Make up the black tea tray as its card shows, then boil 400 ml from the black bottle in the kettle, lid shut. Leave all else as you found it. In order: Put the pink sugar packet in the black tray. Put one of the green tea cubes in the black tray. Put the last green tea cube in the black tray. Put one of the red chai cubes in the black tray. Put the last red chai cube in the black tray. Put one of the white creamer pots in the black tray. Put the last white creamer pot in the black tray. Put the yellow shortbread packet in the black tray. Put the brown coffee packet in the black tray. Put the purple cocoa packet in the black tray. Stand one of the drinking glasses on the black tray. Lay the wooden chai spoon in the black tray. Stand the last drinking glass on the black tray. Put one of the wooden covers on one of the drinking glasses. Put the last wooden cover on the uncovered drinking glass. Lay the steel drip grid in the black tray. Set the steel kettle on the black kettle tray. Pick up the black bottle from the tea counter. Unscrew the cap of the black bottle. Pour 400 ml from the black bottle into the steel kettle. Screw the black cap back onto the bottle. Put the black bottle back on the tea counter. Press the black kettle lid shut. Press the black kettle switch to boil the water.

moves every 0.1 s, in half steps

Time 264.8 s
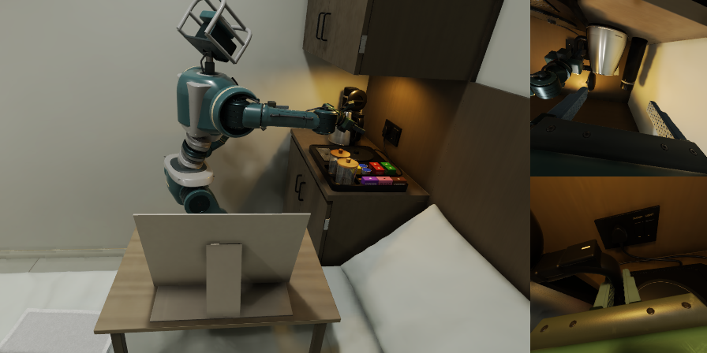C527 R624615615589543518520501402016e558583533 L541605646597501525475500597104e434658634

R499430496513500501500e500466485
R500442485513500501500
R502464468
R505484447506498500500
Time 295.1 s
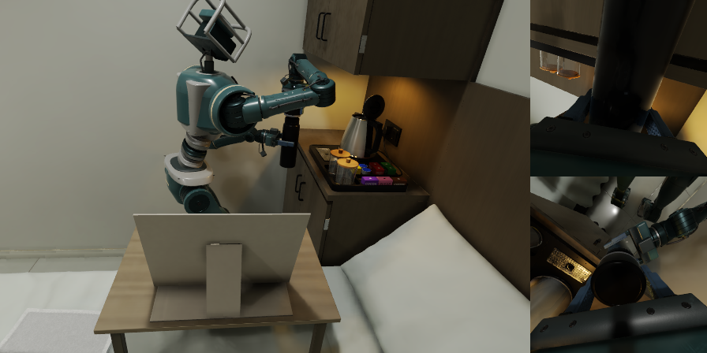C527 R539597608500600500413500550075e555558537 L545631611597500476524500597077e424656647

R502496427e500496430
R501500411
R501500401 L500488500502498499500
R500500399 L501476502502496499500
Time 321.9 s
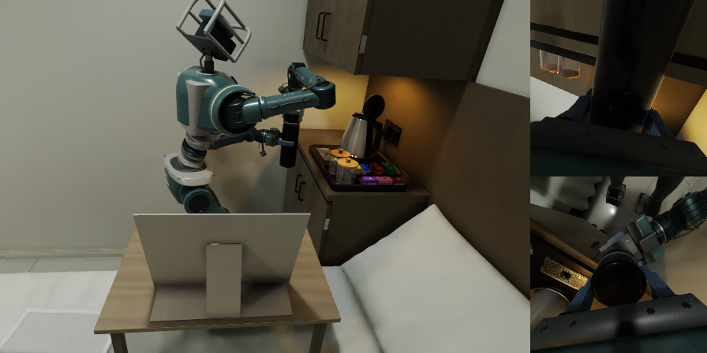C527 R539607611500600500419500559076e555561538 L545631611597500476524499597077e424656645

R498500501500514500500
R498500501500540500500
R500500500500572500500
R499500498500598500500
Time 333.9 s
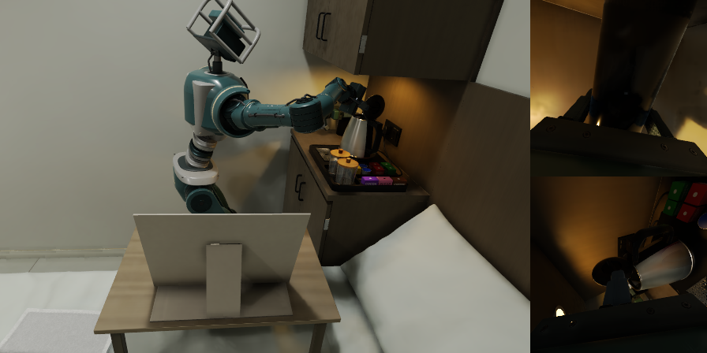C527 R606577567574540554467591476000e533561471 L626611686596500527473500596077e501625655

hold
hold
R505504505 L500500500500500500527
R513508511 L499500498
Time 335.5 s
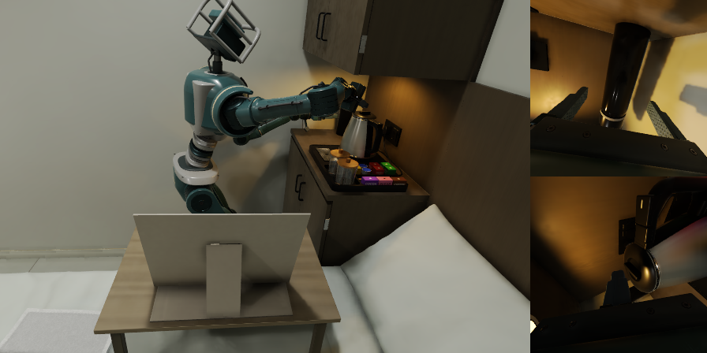C527 R614580590574541553467591476000e547555492 L598612678596500527473500596104e477645653

R516516529 L489498497
R509526518
R504530509
R501528504
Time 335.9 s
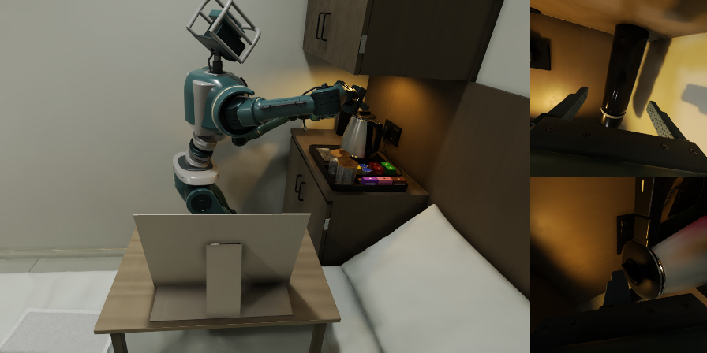C527 R617584595574540553467591476000e550557496 L596612677596500527473500596104e476646653

R499526502
R498530501e506524498
R498534501499500504500e505528497
R499532498e505528497
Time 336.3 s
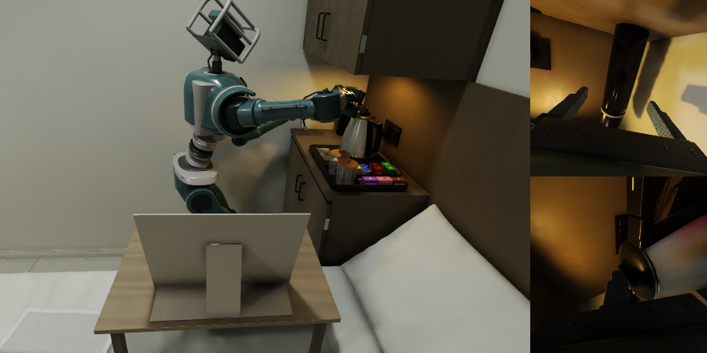C527 R617586596575538554469593477000e551561496 L596612677596500527473500596104e476646653

R499524498e504516499
R501514496e502508499
R502498491e497496497
R502482485e491486490
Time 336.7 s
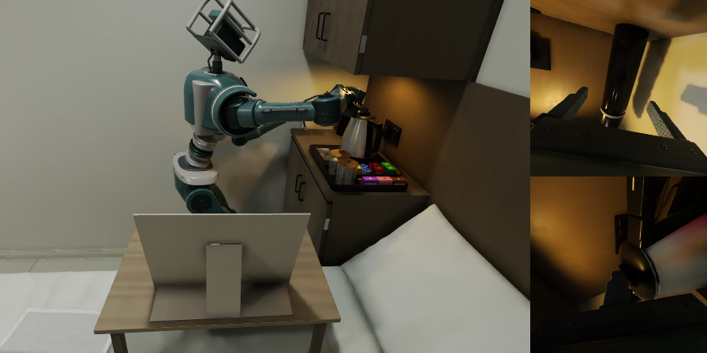C527 R617586596574539554468592477000e551563495 L596612678596500528472500596104e476646653

R508480469
R511484456
R516498442
R518500433 L500502500
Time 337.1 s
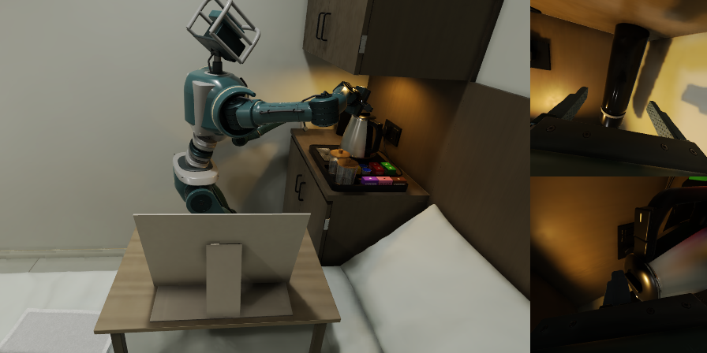C527 R619583587574541553467591476000e548563489 L596612678596500527473500596104e477646653

R519500429e471506452
R519502429e469504454
R516510436e473510461
R515518448e480514470
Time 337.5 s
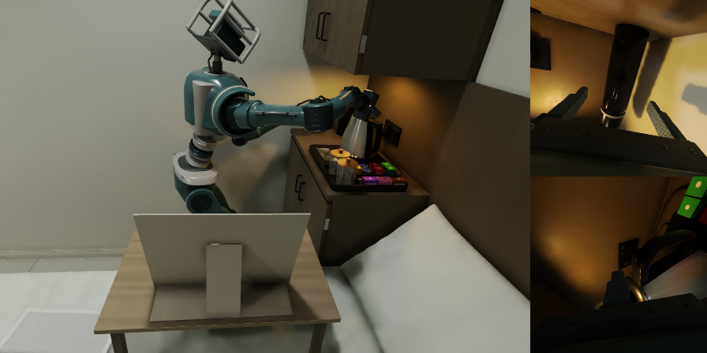C527 R623584572574541554467591476000e542565480 L596612677596500527473500596104e476646653

R512518466e487512481
R505516480e493508489
R501512489
hold
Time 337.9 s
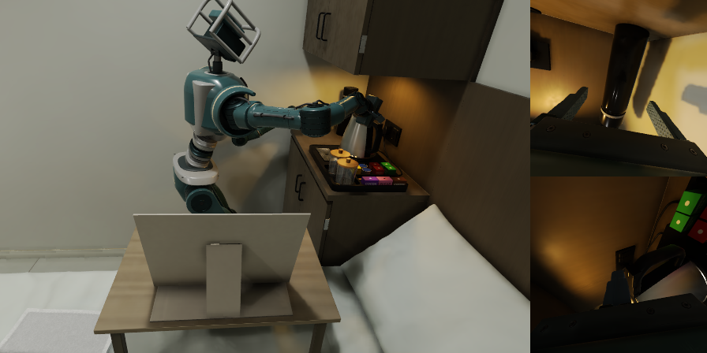C527 R624587567574541553467591476000e541566477 L596612678596500527473500596104e476646653

hold
hold
hold
hold
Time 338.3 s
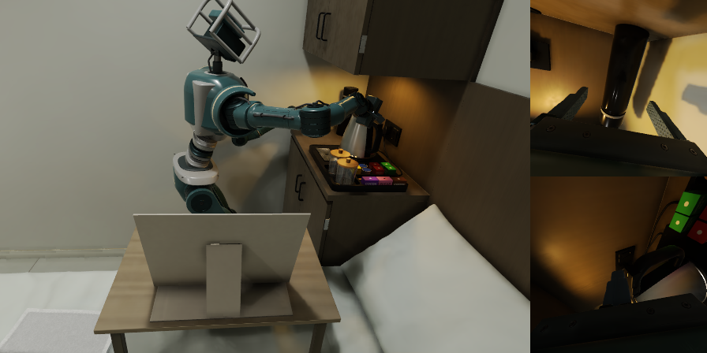C527 R624588567574541553467591476000e540567477 L596612677596500527473500596104e476646653

hold
R501500502
hold
hold
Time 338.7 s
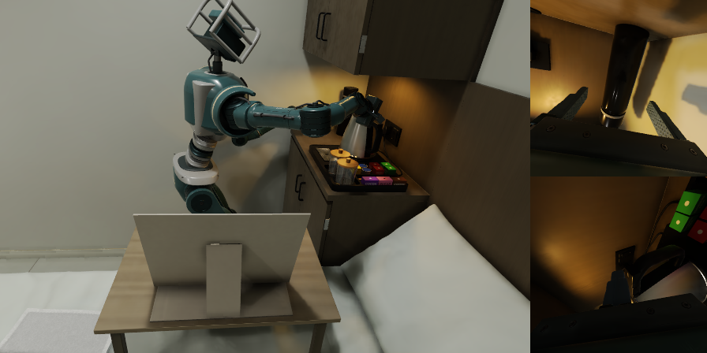C527 R624588567574541553467591476000e541566477 L596612677596500527473500596104e476646653

hold
R500504500
R500508500
R500512500
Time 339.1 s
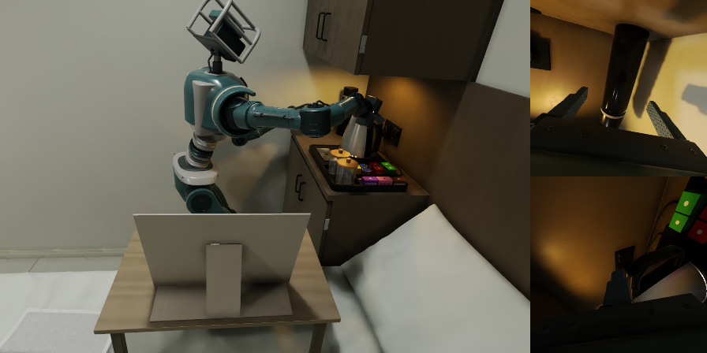C527 R625588567574541553467591476000e541567477 L596612677596500527473500596104e476646653

R500514500
R500516500
R500518500
R500522500
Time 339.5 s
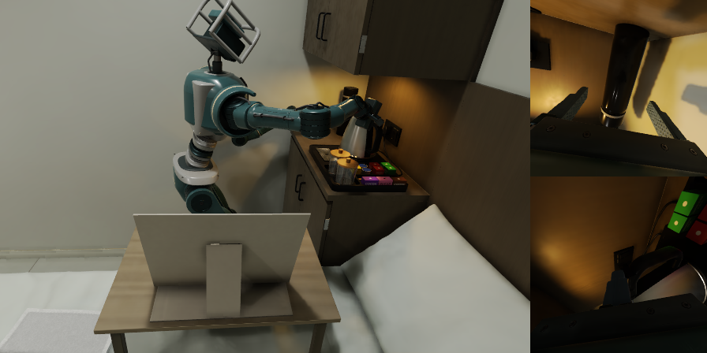C527 R625590567574540554468592477000e541568477 L596612677596500527473500596104e476646653

R500520500
R500516500
R500514500
R500504500
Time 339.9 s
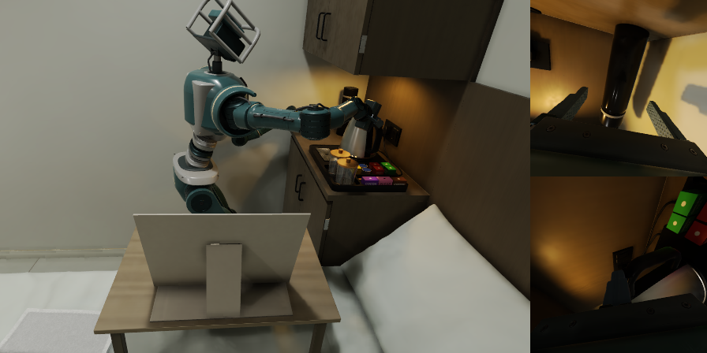C527 R625591567575539554468592477000e541569477 L596612677596500527473500596104e476646653

R499494498
R498474499
R495458497e493478498
R483460492
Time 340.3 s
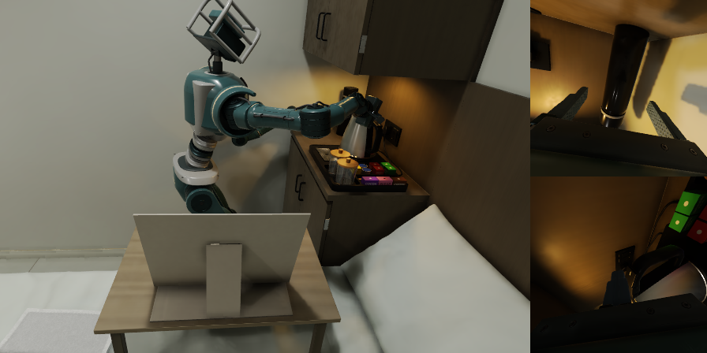C527 R624587567574541554467591476000e540566477 L596612677596500527473500596104e476646653

R470476481
R453488469
R438492460
R429494459
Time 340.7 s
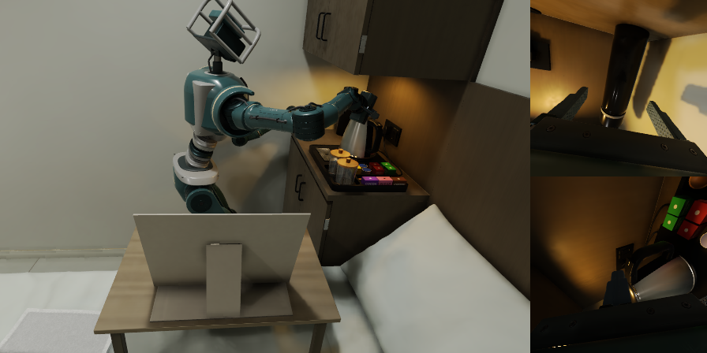C527 R615583561574541553467591476000e533568470 L596612677596500527473500596104e476646653

R429494459500500500540
R436494461500500500540
R443496463500500500540
R458498474500500500540
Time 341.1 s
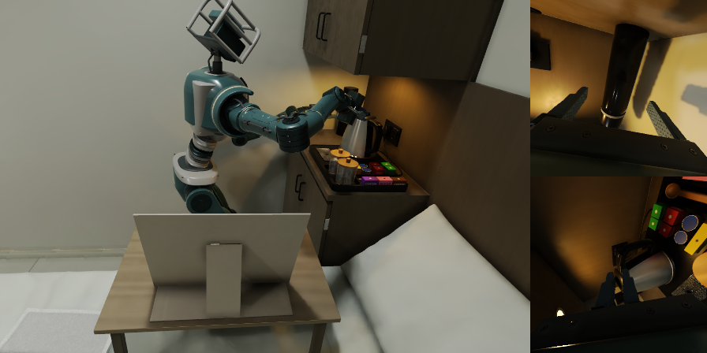C527 R602582554574541553467591476014e522574461 L596612677596500527473500596104e476646653

R473500484500500500540
R488500495500500500540
R496498499500498500534
hold
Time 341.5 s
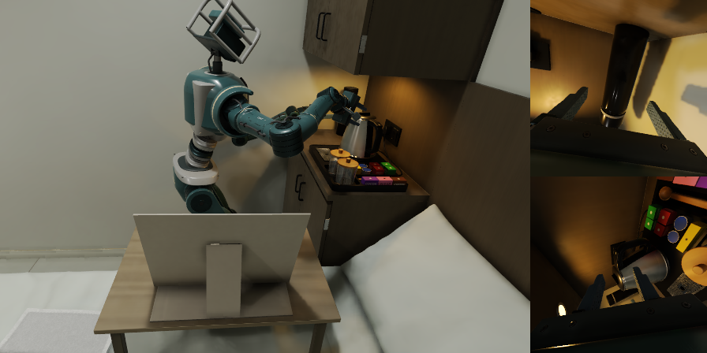C527 R597582551574540553467591476050e519575459 L596612678596500527473500596104e476646653

R502500499500500500500
hold
hold
hold
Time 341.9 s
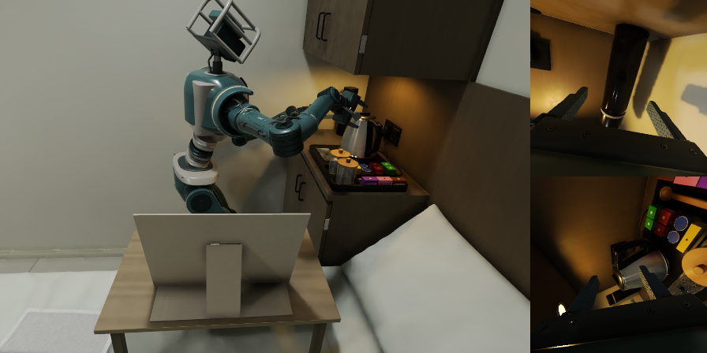C527 R598582551574540554467591476070e519575459 L596612678596500527473500596104e476646653

hold
hold
hold
hold
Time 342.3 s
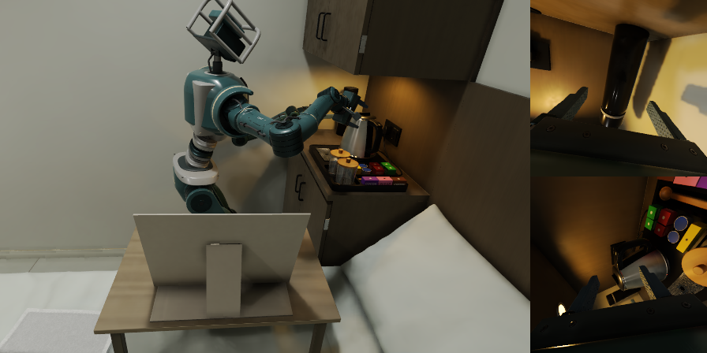C527 R598582551574541554467591476070e519575459 L596612677596500527473500596104e476646653

hold
hold
hold
hold
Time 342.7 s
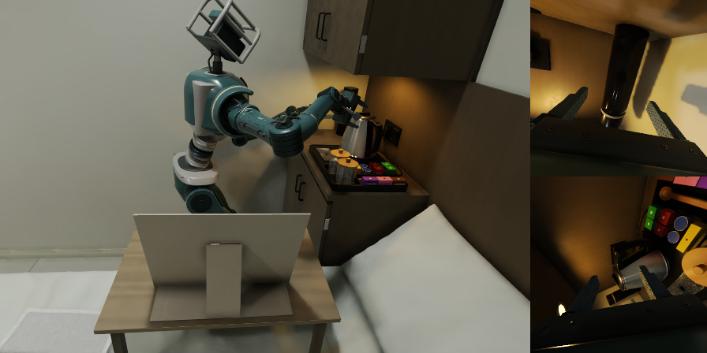C527 R598582551574541554467591476070e519575459 L596612677596500527473500596104e476646653

hold
hold
hold
hold
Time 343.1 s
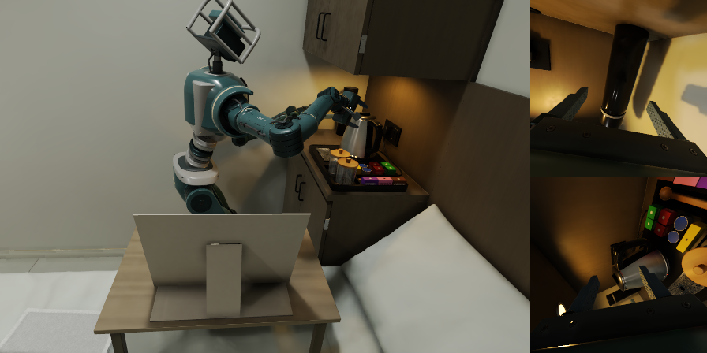C527 R598582551574541554467591476070e519575459 L596612677596500527473500596104e476646653

hold
hold
hold
hold
